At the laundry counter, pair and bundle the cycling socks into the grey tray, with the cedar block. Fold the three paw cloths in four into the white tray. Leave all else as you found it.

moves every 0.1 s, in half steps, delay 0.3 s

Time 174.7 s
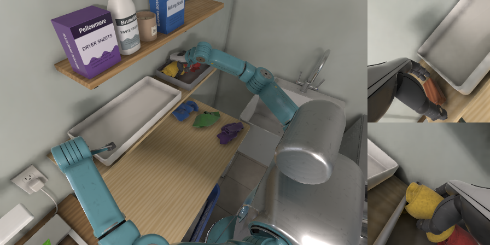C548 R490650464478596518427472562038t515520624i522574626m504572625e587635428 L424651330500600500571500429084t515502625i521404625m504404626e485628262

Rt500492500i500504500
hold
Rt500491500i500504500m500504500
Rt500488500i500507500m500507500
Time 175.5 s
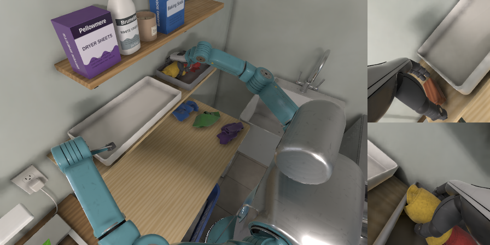C548 R490650464478596518427472562056t515511624i521582625m504582625e586634428 L424651330500600500571500429084t515502625i521404625m504404626e485628262

R500504500t500490500i500503500m500503500
R500502500
R501500498
R501498498
R501496498t500502500i500498500m500499500
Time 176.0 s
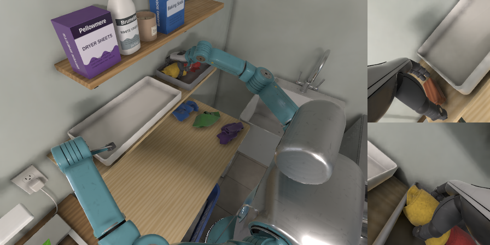C548 R490649464479596517427472562065t515505624i521585625m504585625e586634428 L424651330500600500571500429084t515502625i521404625m504404626e485628262

R501494498t500512500i500494500m500497500
Rt500521500i500489500m500494500
Rt501521499i500488499m500493499
Rt500513499m500493499
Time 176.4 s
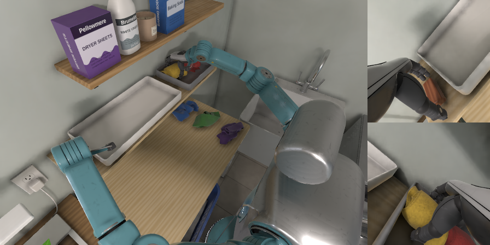C548 R491649464479596518427472562069t515502624i521586625m504586625e587634428 L424651330500600500571500429084t515502625i521404625m504404626e485628262

Ri500494499m500492499
Rt500501500m500493500
Rt500499500
hold
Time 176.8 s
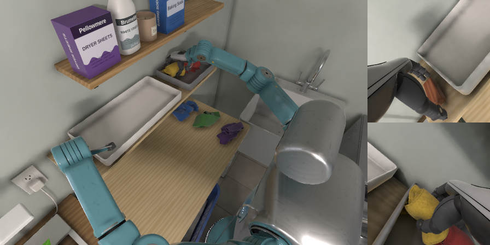C548 R491648464479596518427472562038t516522624i521574625m504578624e587634428 L424651330500600500571500429084t515502625i521404625m504404626e485628262

Rt500499500m500498500 Li500503501m500501500
Rt500499501i500499501m500499501 L500502500t500497500i500504501m500504500
Ri500500501 L500504500t500495500i500505500m500505500
Ri500499500m500499500 Lt500492500m500505500
Rt500501500i500498500m500498500 Lt500497500i500503500m500505500
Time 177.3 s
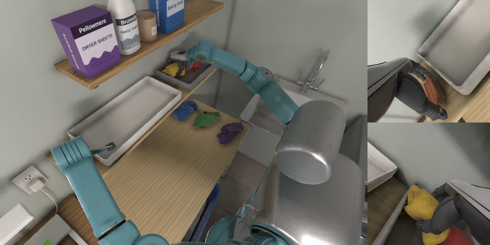C548 R491648464479596518427472562036t515521624i521571624m504572624e587634428 L424651330500600500571500429083t515502625i521404625m504404626e485628262

Lt500498500i500504500m500505500
Rm500498500 Lt500501500i500501500m500500499
Lt500495500i500503500m500501500
Rt500502500i500499500 Lt500499500i500501500m500501500
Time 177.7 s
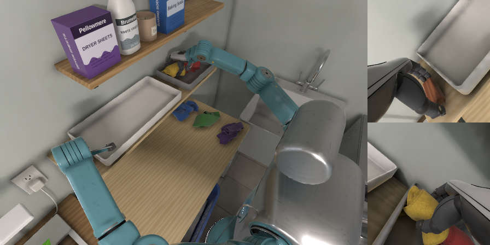C548 R491648464479596518427472562036t515520625i521571625m504571625e587634428 L424652330500600500571500429071t515496625i521409625m504410626e485628262

Rm500499500 Lt500499500i500502500
Lt500502500i501500500
Ri500498500m500498500 Lt500499500i500501500m500501500
Lt500493500i500505500m500503500
Lt500499500i500503500m500504500
Rt500502500 Lt500498500i500504500m500504500
Rm500499500 Lt500502500i500501500m500501500
